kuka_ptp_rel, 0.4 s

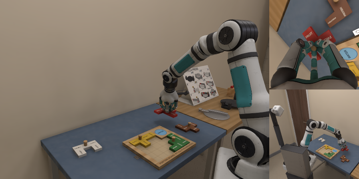R joints 39 17 109 -25 36 -83, 470 -407 114, 10 -40 -91, 47 83 -31, 12, tips 0 -14 146, 13 -4 146, 8 12 146, -8 11 146, -14 -4 146. Torso joints 621. Base. Camera 177 674 561, 42 -86 -29, -90 -44 3

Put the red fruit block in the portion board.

PTP_REL {A1 -9.49, A2 -10.88, A3 14.45, A4 -4.77, A5 -0.73, A6 13.70}
GRIP(0.0)
